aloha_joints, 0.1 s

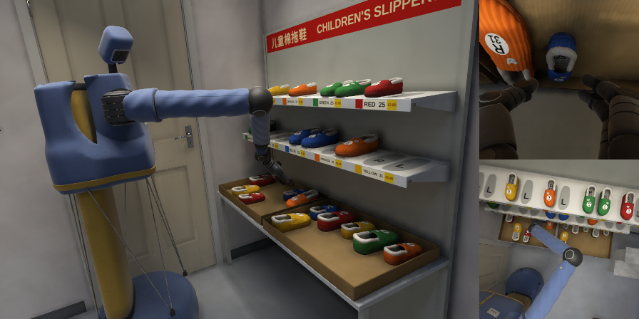R joints 90 21 -123 95 -38 -39 59, 908 -33 116, 63 7 -77, -11 99 -1, 72, tips 0 -48 177, 15 47 179, -15 46 178. Torso joints 667. Base. Camera 171 -1548 729, 27 93 -26, 95 -31 -9
[1.566, 0.374, -2.153, 1.660, -0.662, -0.679, 1.031, 0.47, 0.000, -0.048, 0.177, 0.015, 0.047, 0.179, -0.015, 0.046, 0.178, 0.667, 0.000, 0.000, 0.000]

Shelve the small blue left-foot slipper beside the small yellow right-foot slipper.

[1.555, 0.370, -2.159, 1.636, -0.630, -0.674, 1.000, 0.48, 0.000, -0.047, 0.177, 0.015, 0.048, 0.179, -0.015, 0.047, 0.178, 0.669, 0.000, 0.000, 0.000]
